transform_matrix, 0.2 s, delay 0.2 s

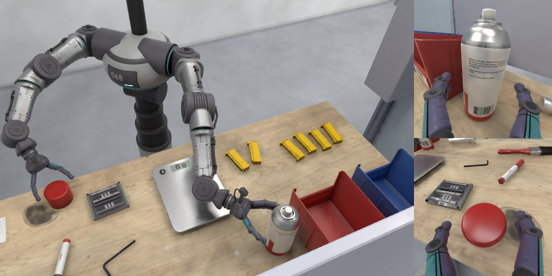R 518 25 49, 30 76 -58, 93 -37 0, 83, tips 0 -48 96, 8 48 97, -8 47 97. L 422 581 78, 11 99 -9, 99 -11 0, 83, tips 0 48 96, 8 -47 97, -8 -48 97. Camera 838 591 785, -63 -26 -73, -38 93 0
right matrix: 0.215 0.928 0.304 0.518 0.535 -0.373 0.758 0.025 0.817 -0.001 -0.577 0.049; gripper: 0.083; thumb: 0.000 -0.048 0.096; index: 0.008 0.048 0.097; middle: -0.008 0.047 0.097
left matrix: 0.008 0.994 0.112 0.422 0.092 -0.112 0.989 0.581 0.996 0.003 -0.092 0.078; gripper: 0.083; thumb: 0.000 0.048 0.096; index: 0.008 -0.047 0.097; middle: -0.008 -0.048 0.097

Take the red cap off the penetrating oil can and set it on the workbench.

right matrix: 0.215 0.928 0.304 0.506 0.535 -0.373 0.758 -0.006 0.817 -0.001 -0.576 0.107; thumb: 0.000 -0.049 0.096; index: 0.008 0.047 0.097; middle: -0.008 0.048 0.097
left matrix: 0.008 0.994 0.111 0.415 0.092 -0.111 0.990 0.524 0.996 0.002 -0.092 0.119; thumb: 0.000 0.048 0.095
